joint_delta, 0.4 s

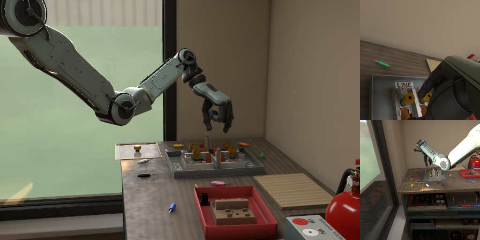R joints -36 42 75 -38 -104 64, 690 293 128, 1 0 -100, 75 -67 1, 25, tips 19 26 149, 19 87 150, 8 52 89, -13 48 80. Torso joints 640. Base. Camera 219 -1144 500, 22 95 -22, 97 -23 0

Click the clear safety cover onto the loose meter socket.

R424407648525501400499t500500500i500500500m500500500r500500500 B500500500
